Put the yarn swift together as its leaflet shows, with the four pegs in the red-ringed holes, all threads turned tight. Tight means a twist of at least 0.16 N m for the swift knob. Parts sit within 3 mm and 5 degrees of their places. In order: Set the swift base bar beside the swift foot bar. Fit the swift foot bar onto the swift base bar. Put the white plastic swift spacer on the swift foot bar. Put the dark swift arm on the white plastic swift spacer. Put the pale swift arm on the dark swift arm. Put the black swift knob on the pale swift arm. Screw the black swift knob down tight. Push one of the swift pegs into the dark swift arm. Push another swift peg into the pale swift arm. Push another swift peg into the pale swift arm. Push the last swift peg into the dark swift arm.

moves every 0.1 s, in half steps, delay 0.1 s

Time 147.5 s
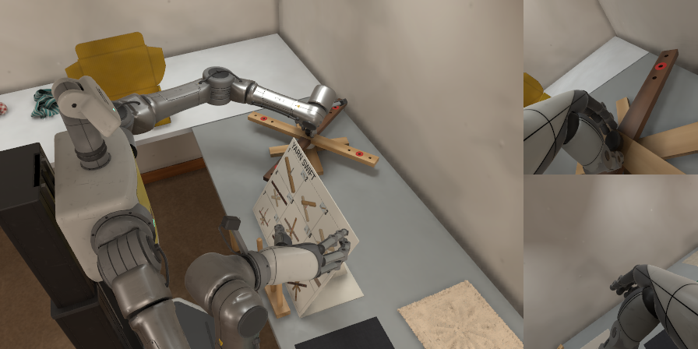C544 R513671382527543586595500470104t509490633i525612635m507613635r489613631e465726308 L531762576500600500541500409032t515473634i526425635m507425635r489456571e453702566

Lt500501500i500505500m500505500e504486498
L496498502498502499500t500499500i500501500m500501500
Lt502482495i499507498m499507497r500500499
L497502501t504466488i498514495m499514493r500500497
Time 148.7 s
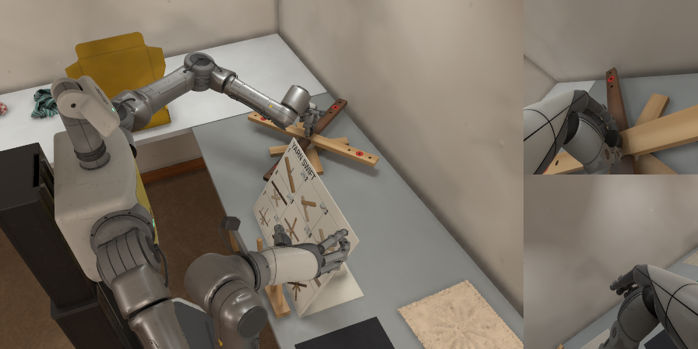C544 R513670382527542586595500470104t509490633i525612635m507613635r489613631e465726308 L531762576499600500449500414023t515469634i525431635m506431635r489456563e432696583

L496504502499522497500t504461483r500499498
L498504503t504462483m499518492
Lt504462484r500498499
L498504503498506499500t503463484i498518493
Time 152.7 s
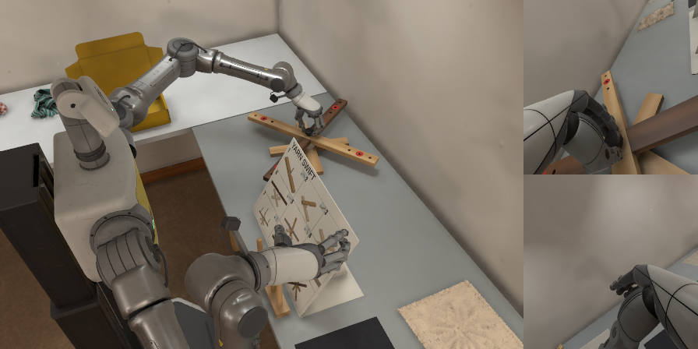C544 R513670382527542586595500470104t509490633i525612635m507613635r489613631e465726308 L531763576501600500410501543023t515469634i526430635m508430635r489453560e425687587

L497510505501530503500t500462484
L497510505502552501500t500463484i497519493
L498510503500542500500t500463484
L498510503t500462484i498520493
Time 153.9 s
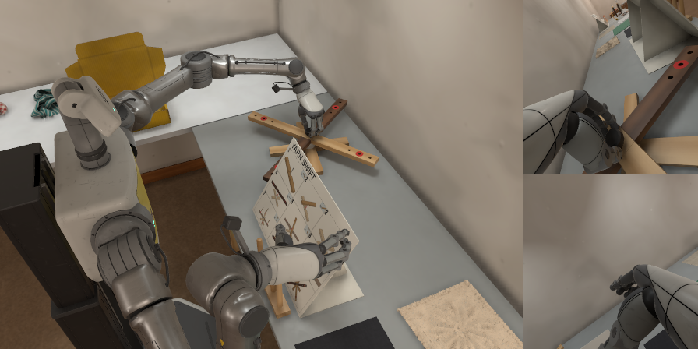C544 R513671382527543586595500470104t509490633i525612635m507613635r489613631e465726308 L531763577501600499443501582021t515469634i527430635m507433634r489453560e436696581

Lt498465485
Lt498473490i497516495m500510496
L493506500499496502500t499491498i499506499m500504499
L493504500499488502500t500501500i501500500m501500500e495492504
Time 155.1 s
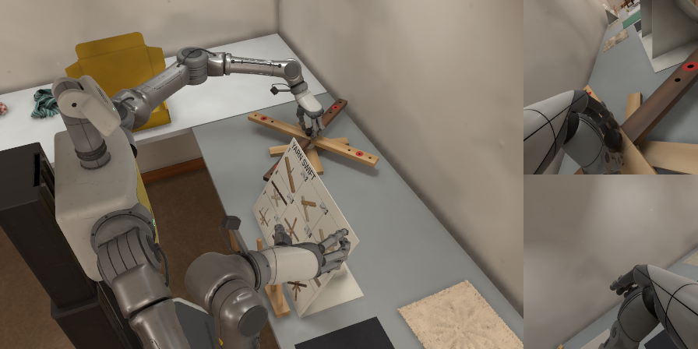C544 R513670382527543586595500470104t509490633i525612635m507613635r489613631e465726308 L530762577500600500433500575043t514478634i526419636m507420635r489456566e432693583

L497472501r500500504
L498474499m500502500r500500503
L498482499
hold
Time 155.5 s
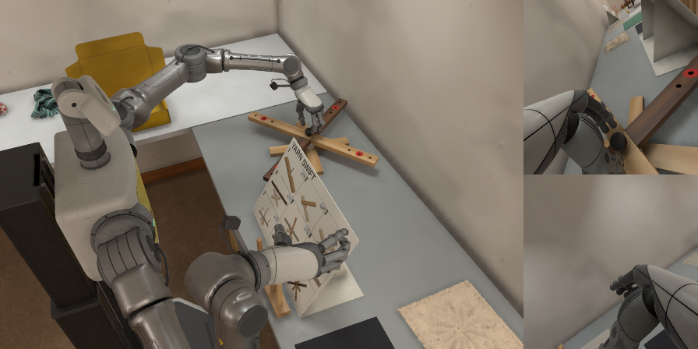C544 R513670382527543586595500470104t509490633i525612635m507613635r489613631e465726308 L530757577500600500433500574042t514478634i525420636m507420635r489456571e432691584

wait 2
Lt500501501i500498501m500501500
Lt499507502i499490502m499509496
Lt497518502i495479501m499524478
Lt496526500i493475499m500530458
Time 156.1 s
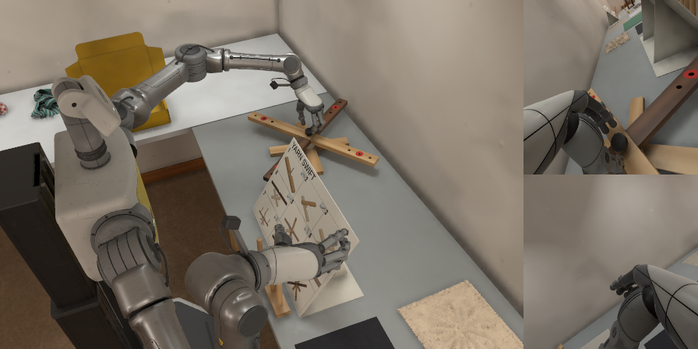C544 R513670382527543586595500470104t509490633i525612635m507613635r489613631e465726308 L530757577500600500433500575047t513483635i525413637m506427632r489456571e432690584

Lt497523498i494479497m501520454
Li495489497m501507471
hold
Lm500500497
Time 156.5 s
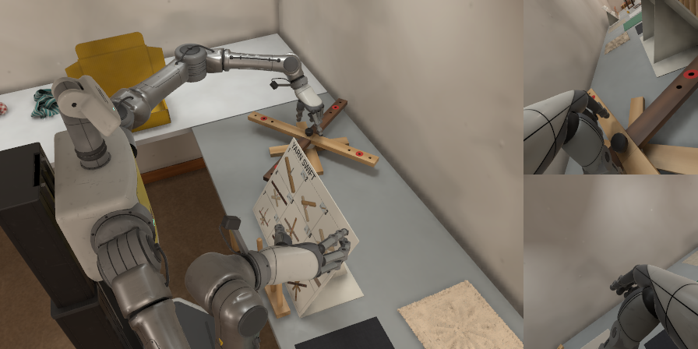C544 R513670382527543586595500470104t509490633i525612635m507613635r489613631e465726308 L530757577500600500433500575072t509509633i517388635m506453582r489456571e432690584

Lt500501500
L495492492t501495500i500503501
L492482482502502497500t501492501i500507501
L487466462502508492500t502489501i500510501
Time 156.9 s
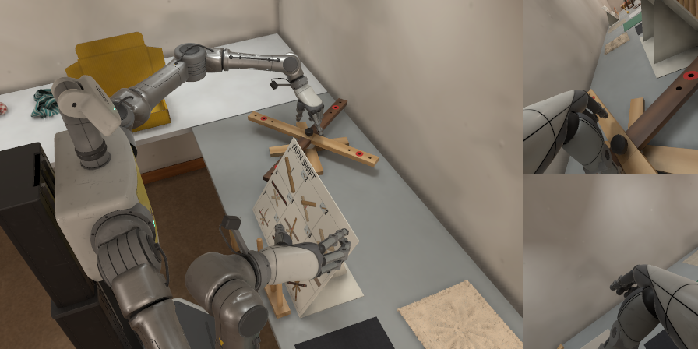C544 R513670382527543586595500470104t509490633i525612635m507613635r489613631e465726308 L530756575501600500434500575067t509506634i516392635m506453581r489456571e430689584

L482448440502512489500i500510500
L477436426503514488500t501495499i500509500e473464514
L473430419503516488500t501494500i500510500e471456510
L475430417503516488500t501491500i500510500
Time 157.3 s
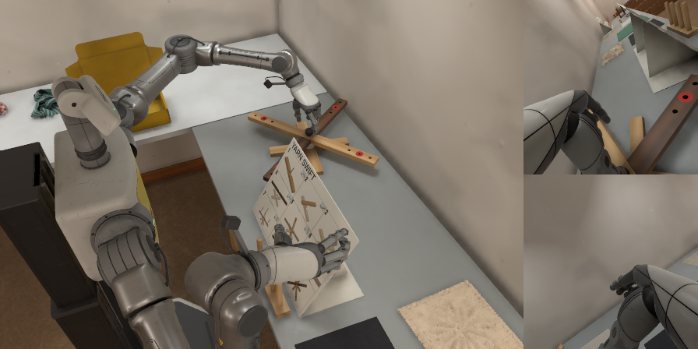C544 R513670382527543586595500470104t509490633i525612635m507613635r489613631e465726308 L526743560510599502442504581050t511496634i516405636m506453581r489456571e423681588

L475430417503516488500t502490500i500511500
L475430417503516488500t501491500i500510500
L475428417503516488500t501491500i500505500
L475430417503516488500t501491500i500505500
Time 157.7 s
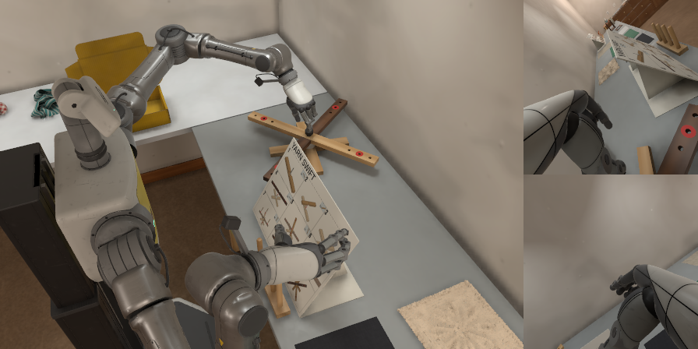C544 R513670382527543586595500470104t509490633i525612635m507613635r489613631e465726308 L522729542520598504452506588033t513484634i516417636m506453581r489456571e419674589

L476428418501516487500t500499499i501506499m500500499
L475430417501516487500t500486497i502520496m500500497r500500498e504468493
L475430417503516488500t500501500i500501500m500499500r500500501
L475430417503518488500t500499501m500500501r500500501
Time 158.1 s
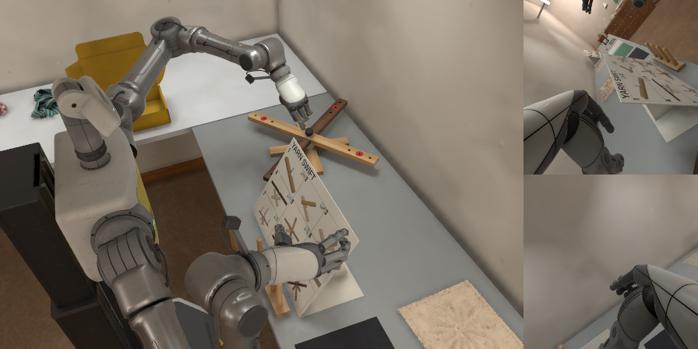C544 R513670382527543586595500470104t509490633i525612635m507613635r489613631e465726308 L517714525530595504463508593017t515474633i518430634m507453578r489456570e418667588

L475430417503518488500
L475430420503516488500
L476434423502514489500
L479444437502512489500e518474485
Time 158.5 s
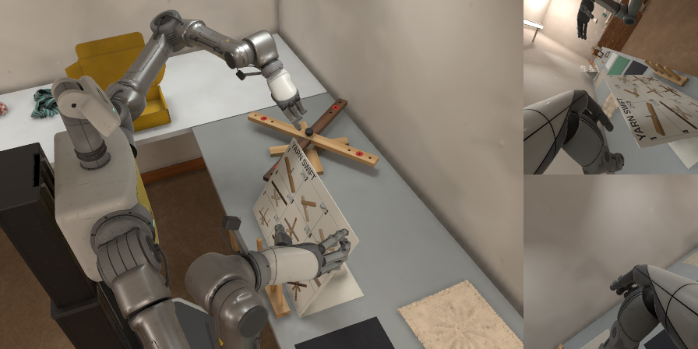C544 R513670382527543586595500470104t509490633i525612635m507613635r489613631e465726308 L513699507538592502475508597024t514477634i517421635m507453580r489456571e421662585

L484458453501510491500e514478488
L489476472
L494490490498504499500
L497498501
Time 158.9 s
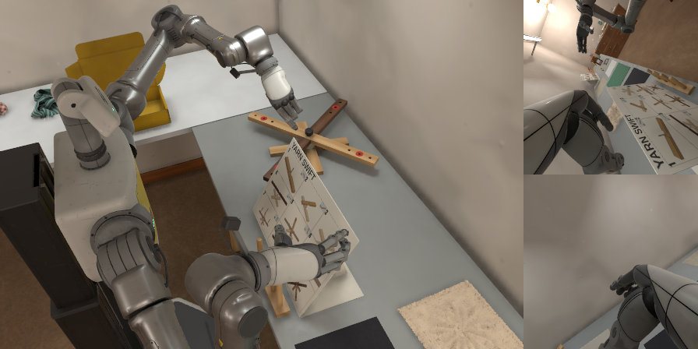C544 R513670382527542586595500470104t509490633i525612635m507613635r489613631e465726308 L511693500542591501480508598024t514477634i517421635m507453580r489456571e423658583

hold
hold
hold
B500501500
B500510501
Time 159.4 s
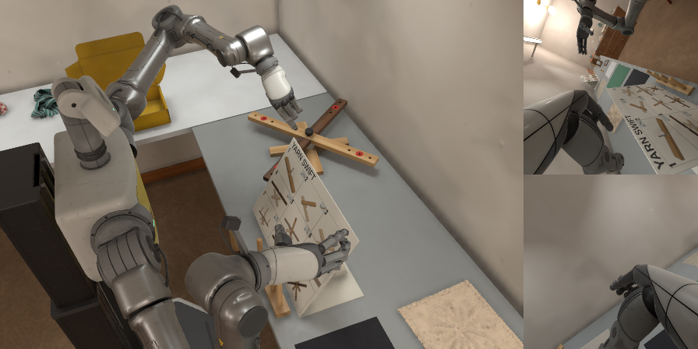C544 R513670382527543586595500470104t509490633i525612635m507613635r489613631e465726308 L511693500542591500481509598024t514477634i517421635m507453580r489456571e423659584

B500525502
B500538503
B500544503
B500540503
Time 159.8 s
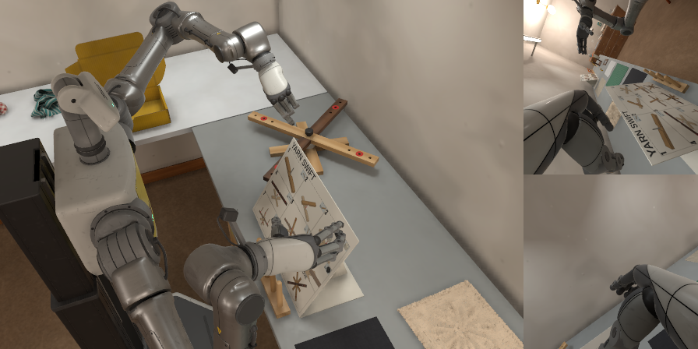C544 R510671394527542587596500471104t509490633i525612635m507613635r489613631e462726322 L507693512542591501480508598024t514477634i517421635m507453580r489456571e416659598

B500528502
hold
hold
hold
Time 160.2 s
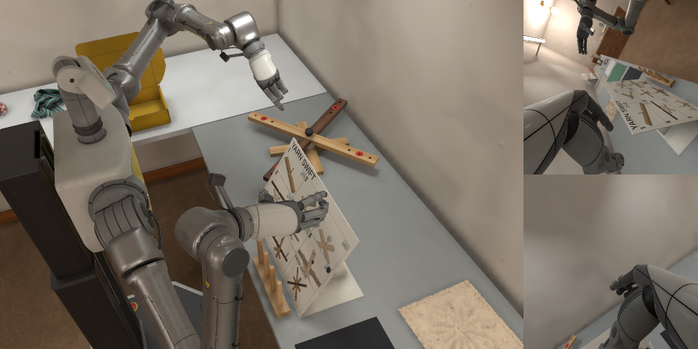C544 R506670405526543586596500471104t509490633i525612635m507613635r489613631e459727329 L503693523542591500480509597024t514477634i517421635m507453580r489456571e415659604

hold
hold
hold
hold
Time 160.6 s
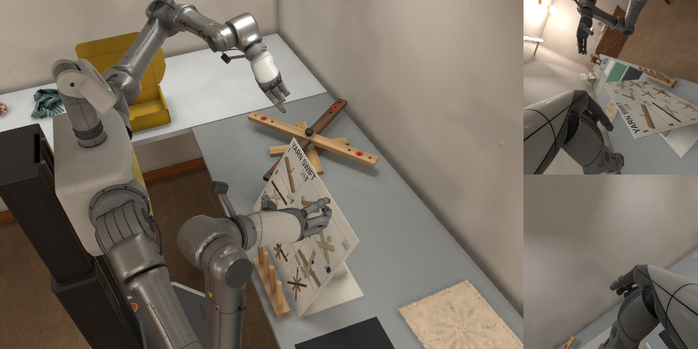C544 R507670404526543587596500471104t509490633i525612635m507613635r489613631e460726329 L503693522542591501480509598024t514477634i517421635m507453580r489456571e414659604

hold
hold
hold
L495506490500504500500
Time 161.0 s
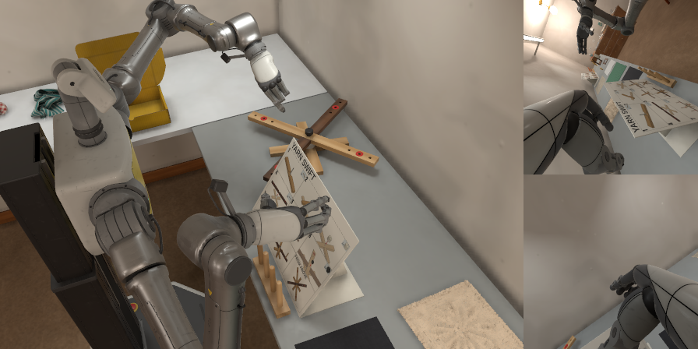C544 R507671403526542587596500471104t509490633i525612635m507613635r489613631e459726329 L503693521542591501480509598024t514477634i517421635m507453580r489456571e414659604

L495518474501510498500
L493534449503518499500
L491546429504524500500
L490552417505528499500
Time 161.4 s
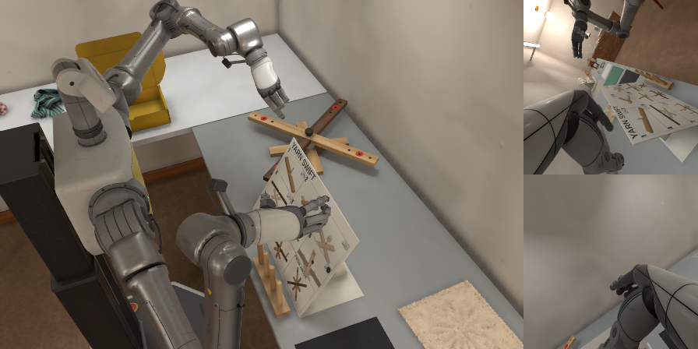C544 R507670404526543587596500471104t509490633i525612635m507613635r489613631e459726329 L503697516542591499487508599024t514477634i517421635m507453580r489456571e419661603

L489554414505530499500e566522468
L487554413503530499500
L486554415503528499500
L484556415503524499500
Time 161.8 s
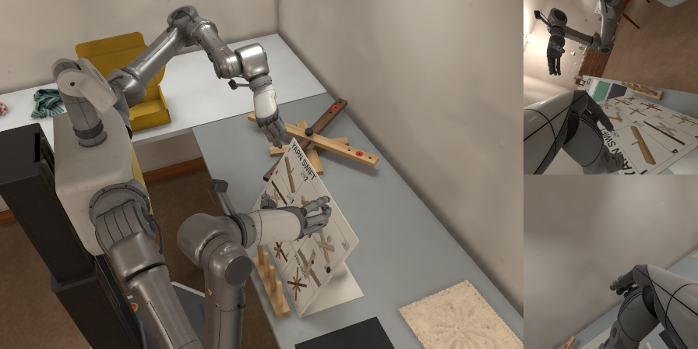C544 R507671404526543587596500471104t509490633i525612635m507613635r489613631e460726329 L501710494541591492511503599024t514477634i517421635m507453580r489456571e437667593

L481556416500520500500
L477558418498518499500
L473558421497514501500e552534452
L469558420495510501500e547538454
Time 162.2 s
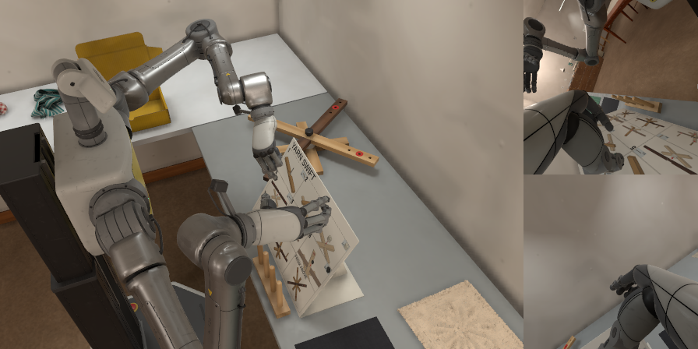C544 R507671404526543587596500471104t509490633i525612635m507613635r489613631e460726329 L497723476540591487525502597024t514477634i517421635m507453580r489456571e449675583

L466558421495508501500e544550454
L464558424493504500500e540566454
L463558426492502502500e535576454
L463558426492502502500
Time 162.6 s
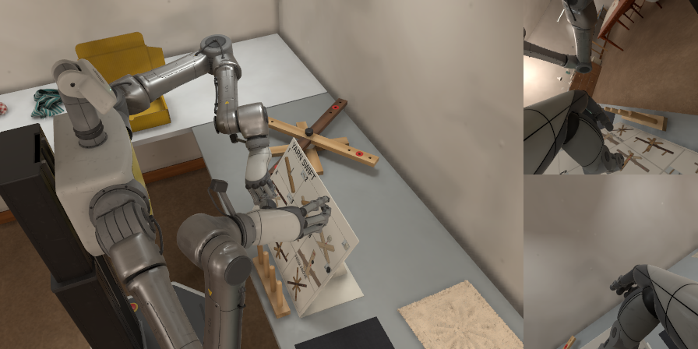C544 R507671404526543587596500471104t509490633i525612635m507613635r489613631e460726329 L490736459537591482530506595024t514477634i517421635m507453580r489456571e458687573

L466554433492502502500
L473540448
L482526468496500500500
L489512487
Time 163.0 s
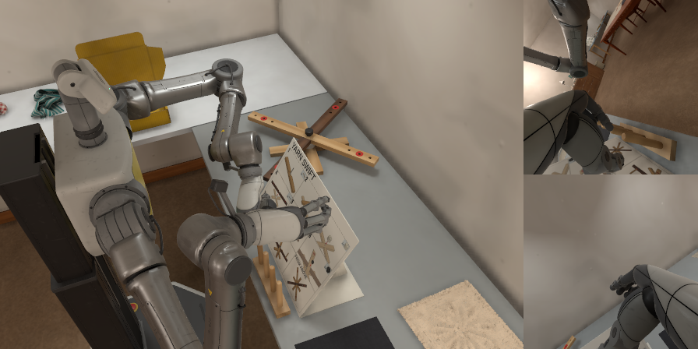C544 R507671404526543587596500471104t509490633i525612635m507613635r489613631e460726329 L485746446536591478531510594024t514477634i517421635m507453580r489456571e462698566

L495502497
hold
hold
L498516503t501497500i500501500
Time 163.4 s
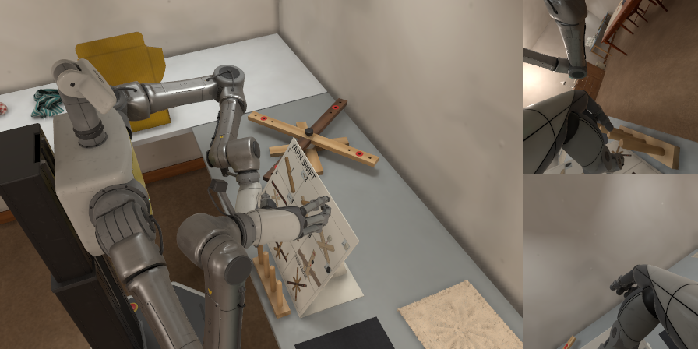C544 R507670404526543587596500471104t509490633i525612635m507613635r489613631e460726329 L484747444536591477531511594024t514477634i517421635m507453580r489456571e462702565

L498532503499500502500t501494500i500505500
L496532502
L496524502t501495500i500505500
L497514501t501496500i500505500
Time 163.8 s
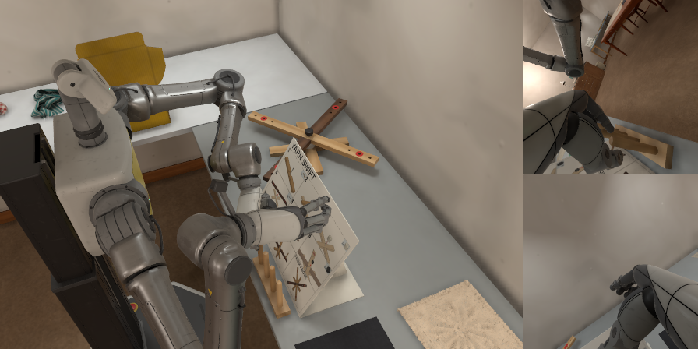C544 R507671404526543587596500471104t509490633i525612635m507613635r489613631e460726329 L484754444535591477531512594015t515471634i517426635m507453580r489456571e461707565

L497504501t501496500i500505500
Lt501496500i500505500
Lt501496500i500505500
Lt501496500i500505500
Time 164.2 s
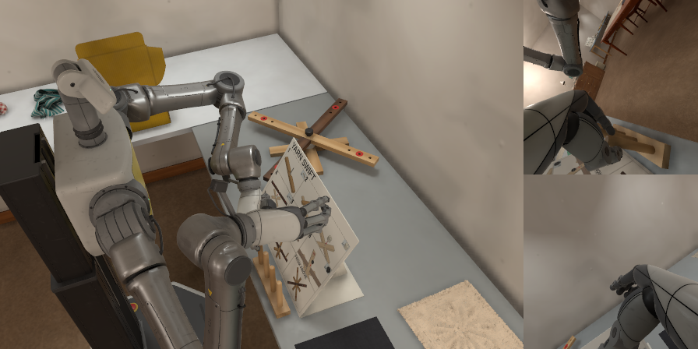C544 R507671404526543587596500471104t509490633i525612635m507613635r489613631e460726329 L484755444535591477531512594007t516466634i517432636m507453580r489456571e461707565

Lt501496500i500506500
Lt501496500i500506500
Lt500498499i500503499
Lt500493497i501506497m500500498r500500498
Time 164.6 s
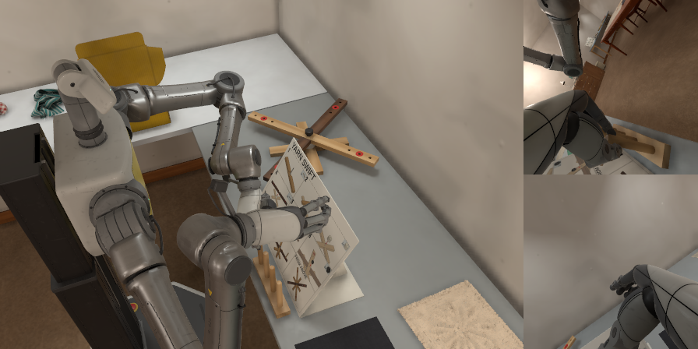C544 R507671404526543587596500471104t509490633i525612635m507613635r489613631e460726329 L484755444535591477531512594004t516465635i517436636m507453580r489456571e461707565

L497496501t501489496i502510496m500500496r500500497
L497480501t501488496i502510496r500500497
L498460503498498499500t501489497m500500497r500500497
L502432513500496500500t500489497m500500497r500500497
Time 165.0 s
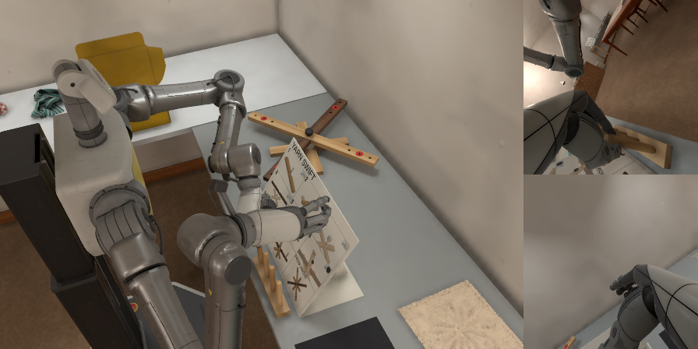C544 R507671404526543587596500471104t509490633i525612635m507613635r489613631e460726329 L484751444535591477530512594003t516463634i517436635m507453576r489456568e461705565

L504412528500494500500t500489497i501510497m500500497r500500497
L508410552501488503500t501489497m500500497r500500497
L514422574501484503500t500489497m500500497r500499497
L520428587501480505500t501490497m500500497r500499497
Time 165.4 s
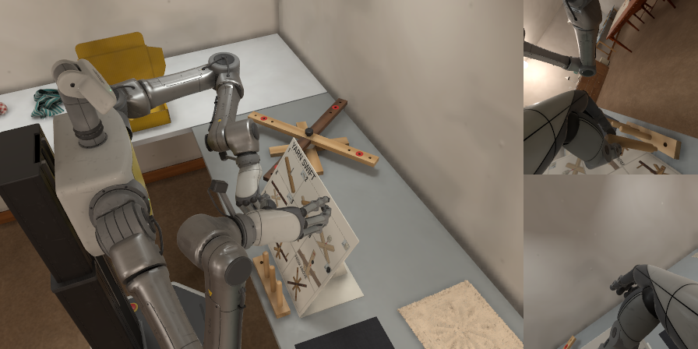C544 R507671404526542587596500471104t509490633i525612635m507613635r489613631e460726329 L486733455536591480522512597003t516463634i517436635m507453572r489456564e457690574

L520434590501480505500t501490497m500500497r500499497
L520434590501480505500t501489497m500500497r500499498
L520434590501478505500t501489497m500499498
L522432591502478504500t501489497m500499498r500499499
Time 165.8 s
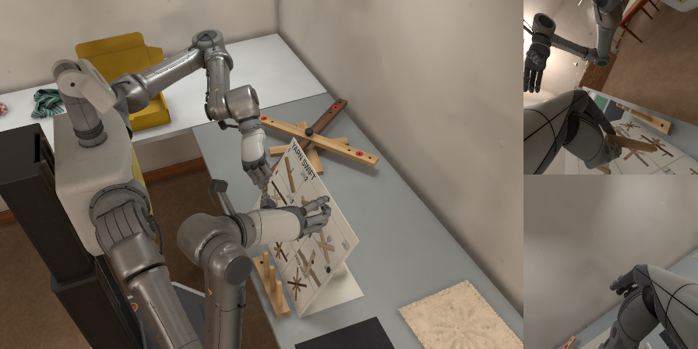C544 R507670404526542587596500471104t509490633i525612635m507613635r489613631e460726329 L491719474535593486507513599003t516463634i517436635m507452569r489454561e445677588

L522434591502478504500t501490497
L522436591501478505500t501490497
L523440593501478505500t501490497
L528446597502478504500t501490497e445462530
